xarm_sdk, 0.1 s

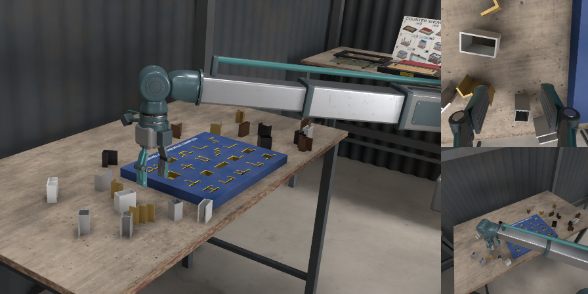R 718 614 941, 0 -1 -100, -10 -99 1, 58. Base. Camera -9 1518 1465, 48 -80 -36, -84 -53 6
arm.set_servo_cartesian([717.7, 614.1, 940.8, 179.7, 0.0, -6.0])
arm.set_gripper_position(515)
base.move(0.0, 0.0, 0.0)

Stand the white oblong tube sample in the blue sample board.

arm.set_servo_cartesian([722.8, 617.2, 940.8, 180.0, -0.3, -7.0])
